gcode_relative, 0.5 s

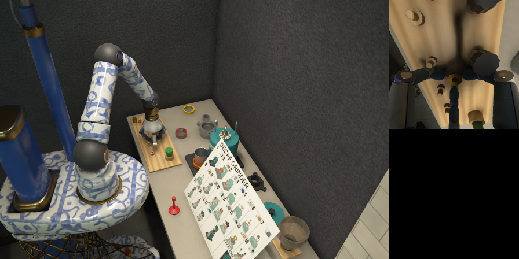R 237 387 809, 1 0 -100, 92 -39 1, 38, tips 0 -27 132, 23 13 132, -23 14 132. Base. Camera 330 -799 1957, 6 74 -67, 100 -6 2

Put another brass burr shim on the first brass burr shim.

G91 G1 X-0.6 Y0.2 Z-0.4 A0.0 B0.0 C0.0 S26.8
M100 (thumb) 0.0 5.9 -0.5
M100 (index) -5.4 -2.8 0.1
M100 (middle) 4.9 -2.5 0.1
